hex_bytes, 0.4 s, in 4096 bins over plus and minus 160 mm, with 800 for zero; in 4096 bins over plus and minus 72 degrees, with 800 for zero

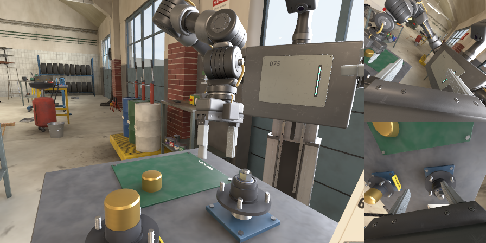R 86 173 462, -4 97 -22, 83 16 53, 78. L 385 -43 479, -60 7 80, 73 -38 58, 110. Base. Camera 314, 1 21 98, 100 -3 0

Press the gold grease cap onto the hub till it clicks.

B026C687598879733349F800800800800800800000800800800
